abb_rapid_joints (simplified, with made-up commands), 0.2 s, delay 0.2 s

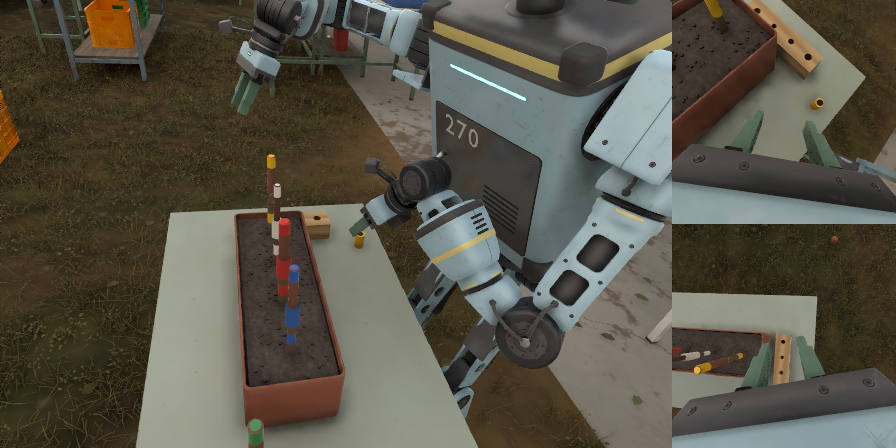R joints 120 85 -95 128 -102 77 45, 427 -393 345, 43 0 -90, 0 -100 0, 36. L joints 37 6 -68 125 -159 91 5, 246 -115 160, 15 -54 -83, -96 -27 0, 56. Torso joints 472. Base. Camera 701 493 706, -43 -69 -59, -88 47 9
T_ROB_R: MoveAbsJ [120.5,85.0,-95.4,128.3,-102.3,77.0,45.0], v10, fine, tool0;
T_ROB_R: g_MoveTo 35.6;
T_ROB_L: MoveAbsJ [37.2,6.2,-67.7,125.2,-158.8,90.5,5.5], v10, fine, tool0;
T_ROB_L: g_MoveTo 56.2;
Set_torso [472.3];
Set_base [0.0,0.0,0.0];

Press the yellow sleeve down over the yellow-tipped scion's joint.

T_ROB_R: MoveAbsJ [120.6,85.1,-95.3,128.4,-102.2,77.0,44.9], v10, fine, tool0;
T_ROB_L: MoveAbsJ [46.2,-2.7,-87.3,111.7,-160.1,86.0,22.5], v400, fine, tool0;
T_ROB_L: g_MoveTo 52.2;
